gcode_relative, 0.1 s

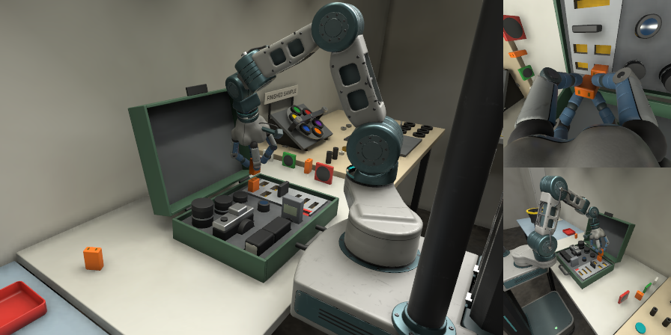R 508 -206 148, 6 -36 -93, 73 66 -20, 29, tips 0 -24 156, 24 0 156, 0 24 156, -23 0 156. Base. Camera -92 680 563, 53 -76 -38, -81 -58 4

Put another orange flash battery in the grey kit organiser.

G91 G1 X-0.8 Y-13.6 Z-7.1 A0.3 B-0.4 C1.1 S14.1
